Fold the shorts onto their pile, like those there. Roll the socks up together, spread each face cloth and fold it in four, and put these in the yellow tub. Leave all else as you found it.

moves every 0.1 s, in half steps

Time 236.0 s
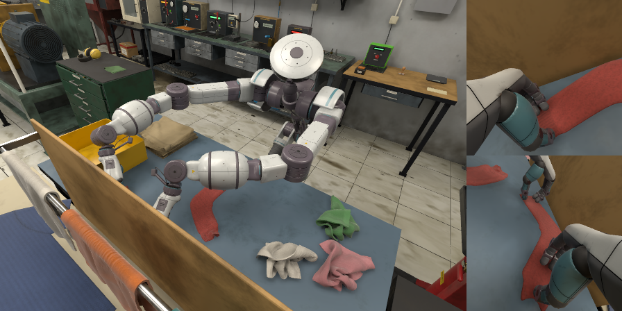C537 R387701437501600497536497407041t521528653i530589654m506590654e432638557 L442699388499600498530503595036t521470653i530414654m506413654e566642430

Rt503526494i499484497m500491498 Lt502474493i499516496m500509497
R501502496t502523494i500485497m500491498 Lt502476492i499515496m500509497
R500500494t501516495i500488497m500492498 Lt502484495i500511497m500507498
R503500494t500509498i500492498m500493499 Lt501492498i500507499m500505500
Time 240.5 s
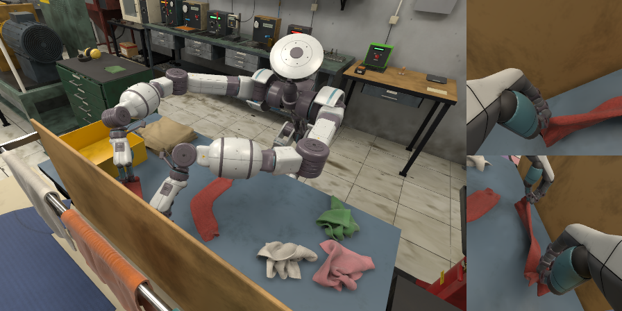C537 R401679439500600497525497403000t522557649i532567654m506566653e429622572 L448678387499600497542503591000t521443649i530432654m506435653e577630424

R568448522501522499500 L527448487501524499500
R568458522501522499500 L523456488503524500500
R567466521500522497500 L518466493501522501500
R564480524500520497500e503464542 L514482497501522501500
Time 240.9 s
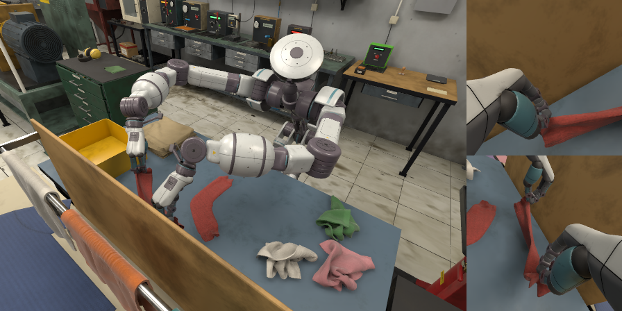C537 R414669443500600498509498400000t522557649i532567654m506566653e428614583 L453668385499600498556502583000t521443649i530432654m506435653e584628421

R561492524500520497500 L510490501500520500500
R562496522501520499500 L509498506500520500500
R562498522500520500500 L510498507500520500500
R564498524500520500500e500494528 L511498508501520501500
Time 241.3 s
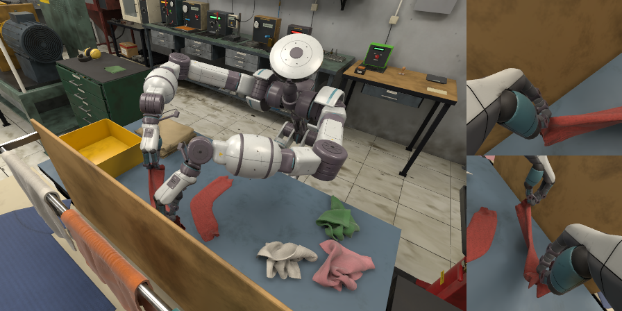C537 R427667448500600497494497400000t522557649i532567654m506566653e429608590 L455666385498600497567503574000t521443649i530432654m506435653e589628419

R564498524501520499500e497504523 L513498513503520500500e525500491
R565498525501520499500e499504518 L513498513500522500500
R565498525501520499500e497510514 L511498514500522500500
R567500526501522499500e499506510 L514500517501522501500
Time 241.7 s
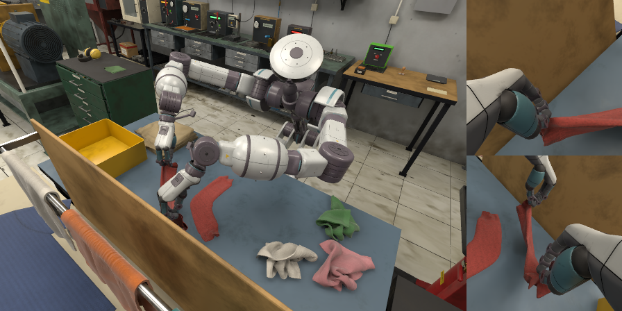C537 R441667453500600497478497402000t522557649i532567654m506566653e429609595 L458666388498600498579503562000t521443649i530432654m506436652e593629417

R568500525501522499500 L514498517503522500500
R571500525501522501500 L517502517501524499500
R571500525501522501500e499506493 L516498518500524500500
R571500528501524499500e497510492 L519498521501524501500
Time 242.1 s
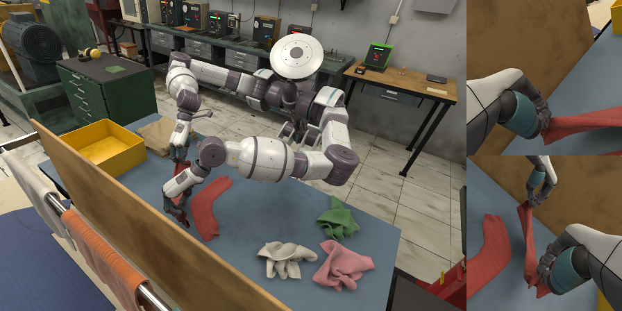C537 R455667458499600497463497407000t522557649i532567654m506565653e429609595 L461665392498600498587503548000t521443649i530432654m506436652e598631416

R571500528501524499500 L517500522503524500500
R574498528503524500500 L517500522501524499500
R575500526503524500500 L519498524500524500500t503483492
R568500525503522500500 L517498522501524501500
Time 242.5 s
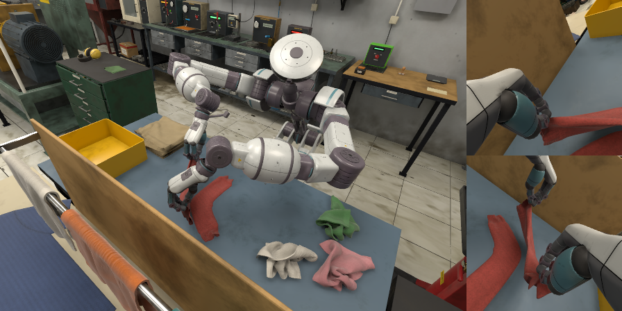C537 R470667464499600498448497415000t522557649i532567654m506565652e429608592 L465665397497600498594503533000t521443649i530432654m506436652e603633414

R557500522500520500500e508476472 L516502518503520500500
R543500517500514500500e505484477 L510502513501514499500t503483493
R528502511503510500500e501498479 L507500510501510499500
R514500506e500506483 Li499517493
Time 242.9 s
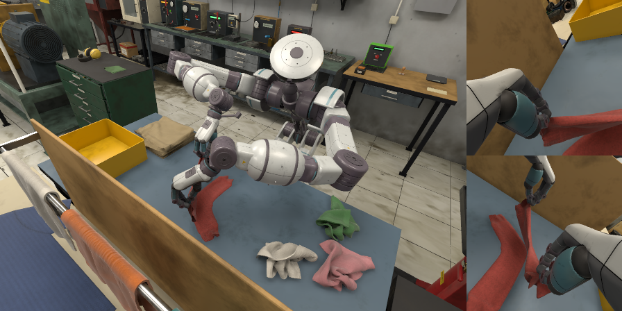C537 R478666467498600497439497421000t522557649i532567654m506565652e430605587 L467665399497600499597503523000t521442649i530432654m506436652e605634414

Lt503483492m501505498
R500500500500500500500 Lt503482492
hold
hold
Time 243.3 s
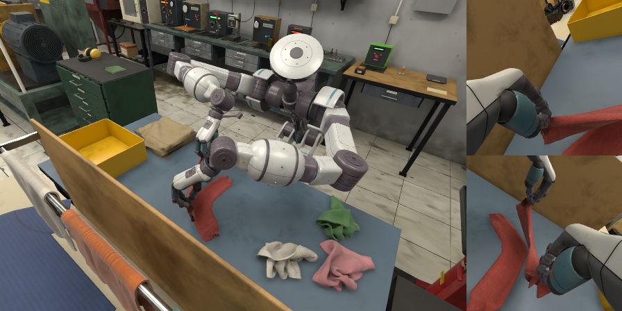C537 R480667468498600498438497422000t522557649i532567654m506565652e430606586 L467665400498600500598502522000t521442650i530432654m506436653e605635414

Lt503482492
Lm500506497
R500498500
Li499518493
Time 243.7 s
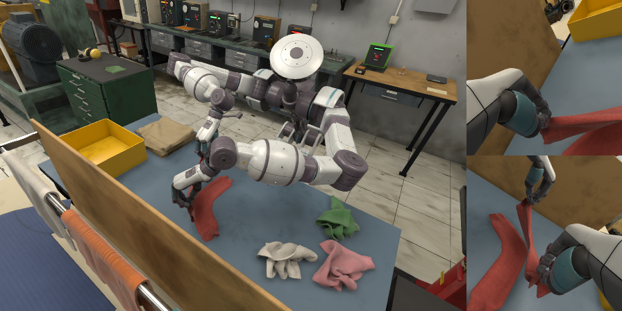C537 R480666468498600498438497422000t522557649i532567654m506565652e430606586 L467665400498600500598502522000t521442650i530432654m506436653e605635414

hold
Li499518492
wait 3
R490500501 L489500503
R477500503 L477500506
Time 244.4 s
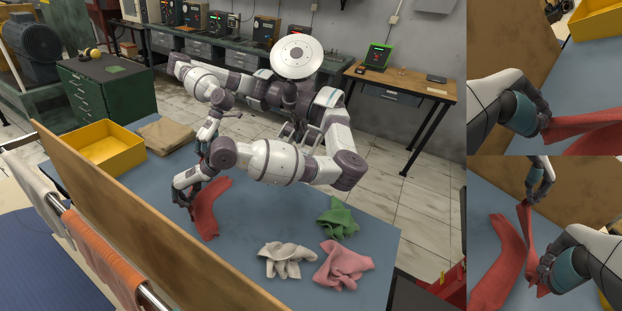C537 R479666468498600498438497421000t522557649i532567654m506565652e430606586 L467665400498600500598502522000t521443650i531433654m506436653e605635414

R465502507 L465502507e468492507
R460502509 L462502507
R463504509 L465502507499500501500
R472504506 L472506506
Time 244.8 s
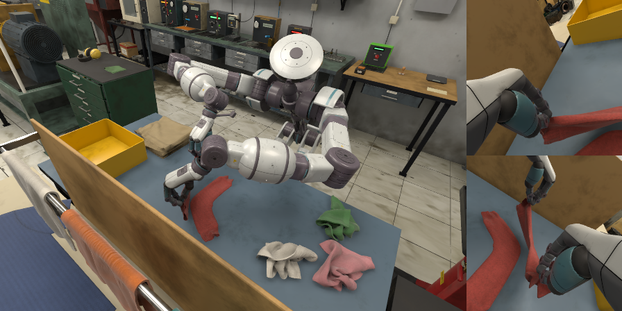C537 R473667469499600498438498422000t522557649i532567654m506565652e429609592 L460665401498600500598502522000t521442650i531433654m506436653e598634415

R487512502e500500508 L486512503
R499518499 L499520501
R508528497 L510526496
R516534498 L516534496
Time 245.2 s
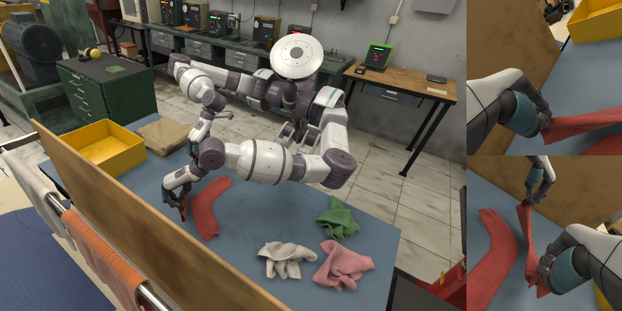C537 R471670470499600498438498422000t522557649i532567654m506565652e429610593 L459669402497600499598503522000t521442650i531433654m506437652e597635416

R521532496 L521532496
R525528494 L524528496
R530522493 L531522494
R531522494 L532520493
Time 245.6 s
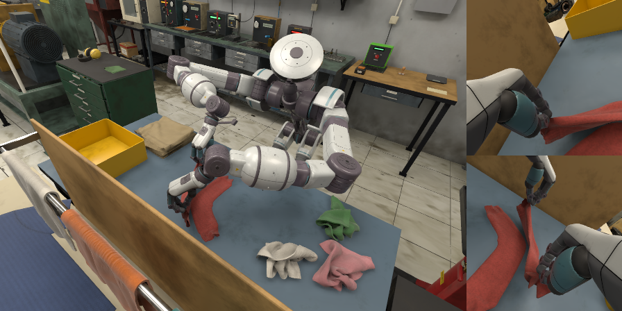C537 R476676469499600498438497421000t522557649i532567654m506565652e428611588 L463675401497600499598503522000t521442650i531433654m506437652e603639414

R531522494 L534522494e532506493
R531524494 L531524494
R531524494 L528524494
R528526494e504498470 L528526494501500499500t504481492
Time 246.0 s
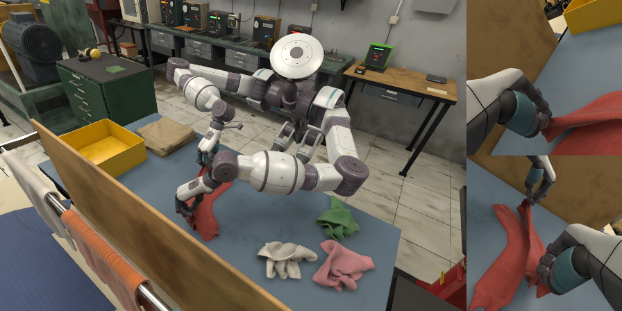C537 R481680468498600498438497421000t522557649i532567654m506565652e429613582 L469678400497600499598503522000t521442650i531433654m506437652e609641413

R525526494e505502469 L527526496
R527524496e505504469 L527526496
R527526496e503508472 L528526494t504481491i498518492
R528524494 L528524494
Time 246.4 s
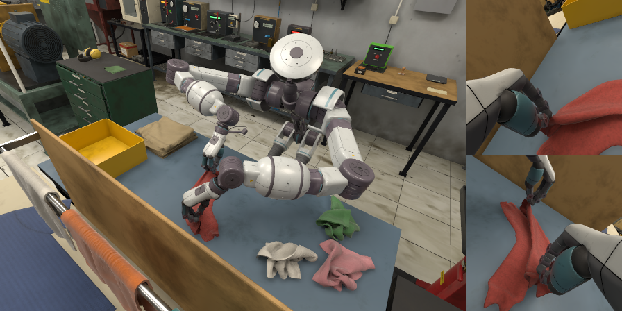C537 R487686466498600498438497421000t522557649i532567654m506565652e429613576 L475684398498600500598503522000t521442650i531432654m506438652e615644412

R528526494 L528524494
R528524494 L528524494
R528524494 L527524496
R528524494 L528524494
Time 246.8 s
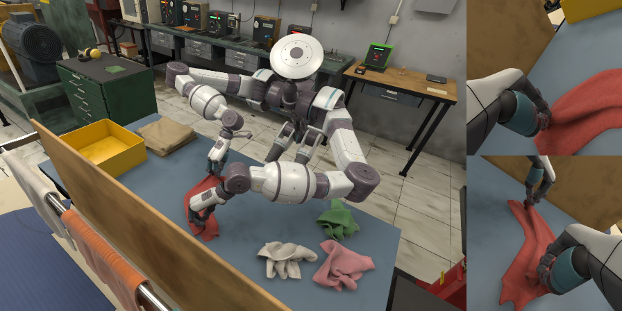C537 R493690465499600498438497421000t522557649i532567654m506565652e430615570 L481689397497600500598503522000t521442650i530432654m506438652e621646412

R530526496 L528524494
R528524494 L528524494
R524522496e508502469 L524522496e525504500
R520520497e508500474 L520520497
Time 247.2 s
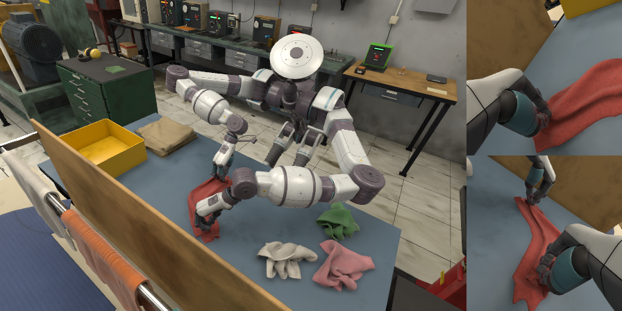C537 R498695464499600498438497421000t522557649i532567654m506565652e431617563 L486694396498600500598502522000t521442650i530432654m506438652e626649412

R513514498e507502482 L514514497
R508510497e504506484 L510512499
R504506499e503504491 L504506499e506504500
Re501504496
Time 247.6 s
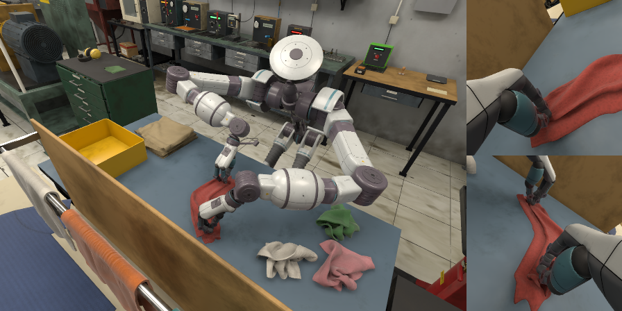C537 R501698464499600498438498421000t522557649i532567654m506565652e432618561 L488697396498600500598502522000t521442650i530432654m506438652e628650411

Rt503517493
hold
hold
Rt503518492i497484493
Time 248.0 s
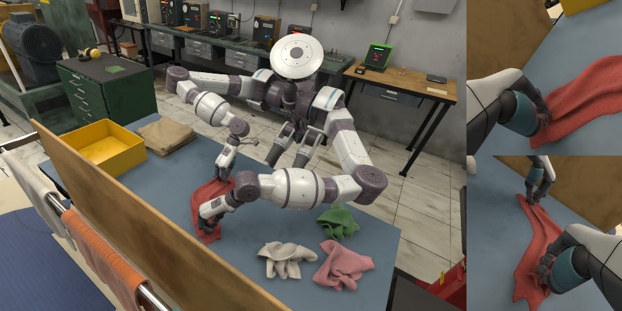C537 R501698464499600498438497421000t522557650i532567654m506565653e432618561 L488696395498600500598502522000t521442650i530432654m506438652e628649412

Rm500494497
hold
hold
R494494500 L496496501
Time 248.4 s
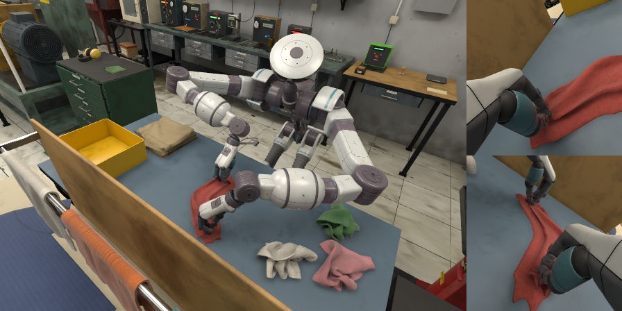C537 R501698464499600498438497421000t521557650i529568654m505565652e432617561 L488696395498600500598502522000t521442650i530432654m506438652e628649412

R490488501 L492490503
R486480503 L484480504
R482476504 L482476504
R479472504 L477472503
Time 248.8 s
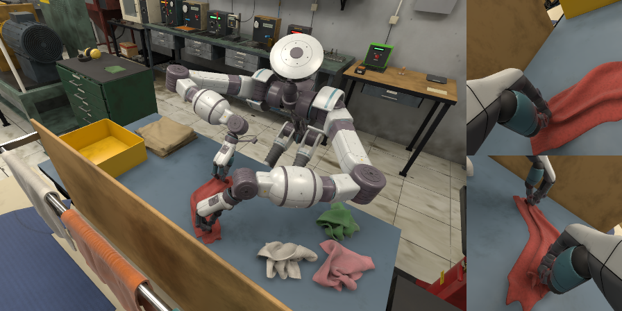C537 R498694464499600498438497421000t521557650i529568654m505565652e431616564 L486693396498600500598502522000t521442650i530432654m506438652e626648412

R476472504 L476470504
R475470506 L473466504
R475468506 L475468506
R472464506e497480534 L473466504
